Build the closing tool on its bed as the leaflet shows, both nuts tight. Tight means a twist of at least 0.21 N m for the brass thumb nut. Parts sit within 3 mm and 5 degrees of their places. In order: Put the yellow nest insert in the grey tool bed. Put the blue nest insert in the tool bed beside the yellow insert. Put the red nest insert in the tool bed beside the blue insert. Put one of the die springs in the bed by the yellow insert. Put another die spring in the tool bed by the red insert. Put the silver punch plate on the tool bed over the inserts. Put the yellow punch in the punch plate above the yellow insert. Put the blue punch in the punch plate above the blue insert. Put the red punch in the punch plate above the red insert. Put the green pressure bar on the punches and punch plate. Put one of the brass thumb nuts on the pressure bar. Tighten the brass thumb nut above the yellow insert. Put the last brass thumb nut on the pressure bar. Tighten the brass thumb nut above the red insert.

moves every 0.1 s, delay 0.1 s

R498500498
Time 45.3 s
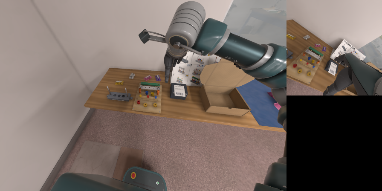C549 R528570342501600501522498597096t515488623i521606624m504606625r487607622l472604602e589542287 E513549

R498500501500500500500 B500500503
R498501501 B502501510
B504502520
B506503531
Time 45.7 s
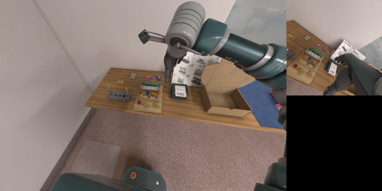C548 R528570342501600502523498597096t515488623i521606624m504606625r487607622l472604602e588542288 E513549

B507504541
B508506550
B510507558
B511507565
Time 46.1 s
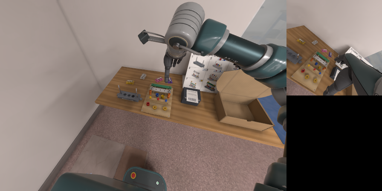C548 R528570342501600501523498597096t515488623i521606624m504606625r487607622l472604602e588542288 E513549

B512507570
B513508575
B514509579
B514510582
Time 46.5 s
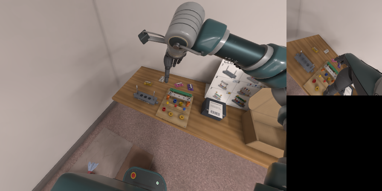C548 R528570342501600501522498597096t515488623i521606624m504606625r487607622l472604602e588542287 E513549

B514510583
B514509583
B513509581
B513508578
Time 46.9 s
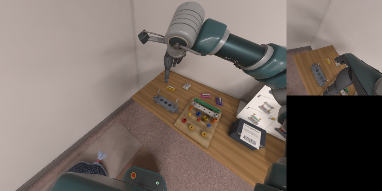C549 R528570341502600501522498597096t515488623i521606624m504606625r487607622l472604602e589542287 E513549

B513509575
B514512575
B512512569
B509508560
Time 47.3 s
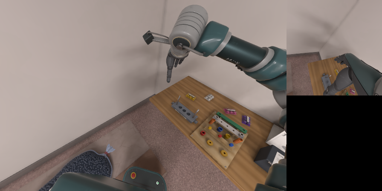C547 R533570347502600502522498597096t515488623i521606624m504606625r487607622l472604602e596546294 E513549

B507504548
B506500536
B503500525
B500500515
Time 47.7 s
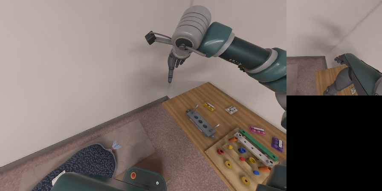C548 R534570343501600501523498597096t515488623i521606624m504606625r487607622l472604602e597545286 E513549

hold
hold
hold
hold
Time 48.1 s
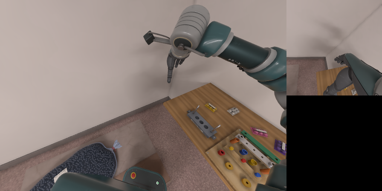C548 R532570344501600501522498597096t515488623i521606624m504606625r487607622l472604602e595545288 E513549

hold
hold
R499501502
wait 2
R498504501
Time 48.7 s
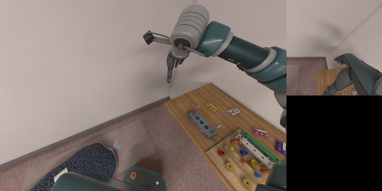C548 R532570344501600502522498597096t515488623i521606624m504606625r487607622l472604602e595545288 E513549

R499511501e516510485
R499519502e516518485
R499523503e516522485
R499521503e515520485
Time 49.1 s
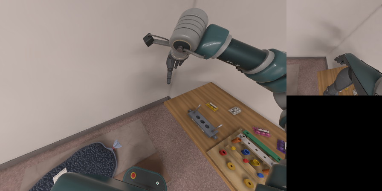C548 R532572343501600501522498597096t515488623i521606624m504606625r487607622l472604602e595545288 E513549

R499516502e515518485
hold
hold
hold
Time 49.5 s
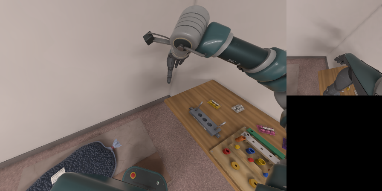C548 R532570343501600502523498597096t515488623i521606624m504606625r487607622l472604602e595545288 E513549

hold
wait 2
Rr500497501
Ri501500500m501500500r500476499l501488505
Ri502500500m502500500r501442481l504457504
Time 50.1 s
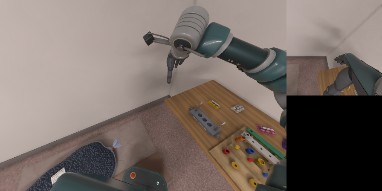C548 R532571343501600502522498597096t515488623i521606624m504606625r487604622l472604602e595545288 E513549

Ri502500500r502441455l507438480
Rr503463450l506451456
Rr501490468l503479457
Rr501499489l500498479
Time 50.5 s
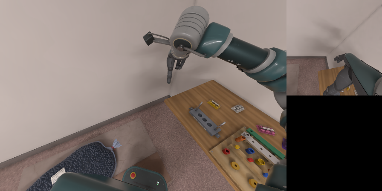C548 R532571343501600501522498597096t515488623i523606624m506606625r490540572l479538568e595545288 E513549

Rl500500495
Rr500500498l501500498
R499502501499500501500r500501496l500501496
R498504500498501503500r500500498l501500498
R498507498497502507500r500500498l500500499e520503480
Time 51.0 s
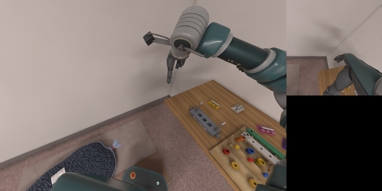C548 R532571343500600501523499597096t515488623i523606624m506606625r490540567l479539560e595545288 E513549

R498510496496503510500e524504476
R498511493494504513500l500501499e526506474
R496513490492505517500e527509472
R494513488491507521500e529510468
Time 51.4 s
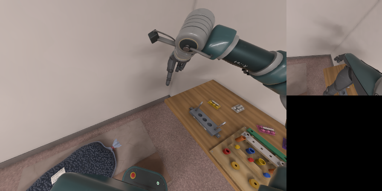C548 R531574340484599494527510596096t515488623i523606624m506606625r490540566l479539560e600547284 E513549

R494512485489509524500e530509464
R493509483487511527500e531511461
R492506482485514530500e531513458
R492501482483516532500e531513454
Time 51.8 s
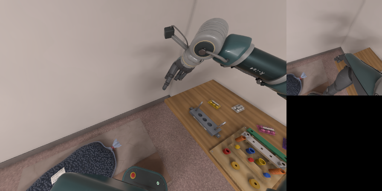C548 R527578332449584484532536588096t515488623i523606624m506606625r490540566l479539559e608551275 E513549

R493496482481519535500e530514450
R495490483478522537500e530514445
R499484486476524539500e526512443
R504478491474526541500e524512439
